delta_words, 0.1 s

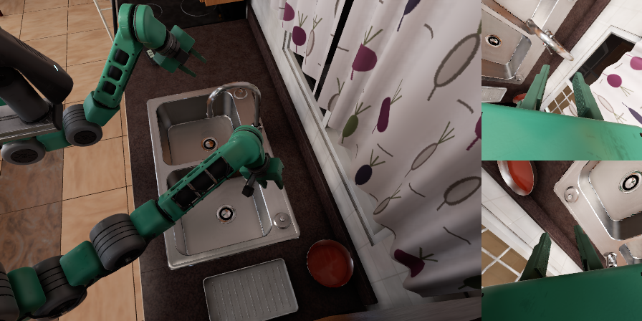R 102 869 388, 37 93 -5, -90 38 22, 42. L -129 685 703, 50 83 25, 61 -54 58, 42. Base. Camera 2057, 0 88 48, 100 0 0

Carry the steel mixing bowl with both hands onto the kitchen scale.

R right 22 down 1 near 3 tipnear 5 ccw 13 tipright 3 L right 53 down 8 near 27 tipaway 9 cw 11
